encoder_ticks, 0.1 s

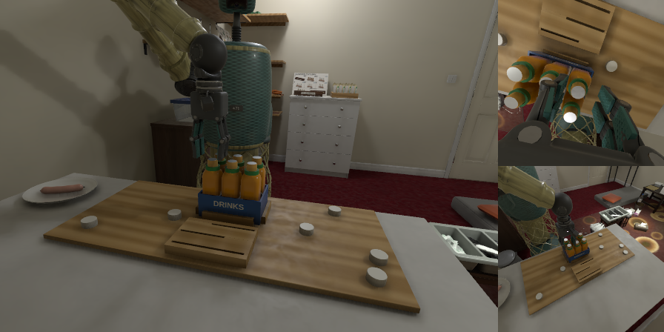R joints 132 21 40 104 -53 -56 70, 725 -75 196, 0 0 -100, -28 -96 0, 53. Torso joints 558. Camera 1374 -22 373, -95 7 -32, 7 100 3
3548,2291,2503,3232,1444,1408,2844,53,558

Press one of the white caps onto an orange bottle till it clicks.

3556,2330,2505,3227,1434,1379,2778,54,557
